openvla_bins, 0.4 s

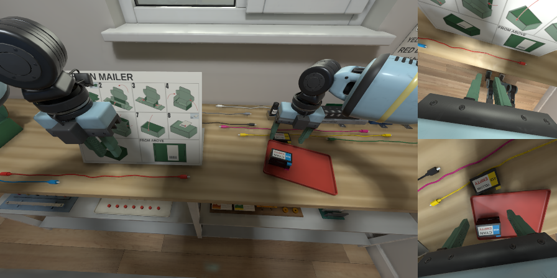R 266 -6 511, 0 68 73, 97 17 -16, 84. L -235 28 348, 1 67 74, 100 0 -1, 26. Base. Camera 453, 0 -67 -74

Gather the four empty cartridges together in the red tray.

146 98 157 127 112 110 188 128 128 128 128 128 128 60 128 128 128
